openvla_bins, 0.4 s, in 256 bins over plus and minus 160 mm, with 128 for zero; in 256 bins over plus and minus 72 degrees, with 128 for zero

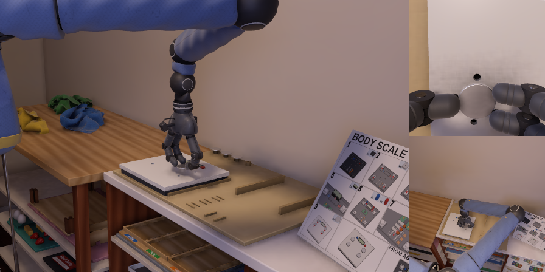R -65 94 1656, 0 96 28, -61 -22 76, 29, tips 0 -28 158, 15 24 160, -15 24 160. Base. Camera 588, 2 -97 -26

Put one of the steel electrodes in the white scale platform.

124 131 125 129 128 129 24 128 128 128 128 128 128 128 128 128 128 128 128
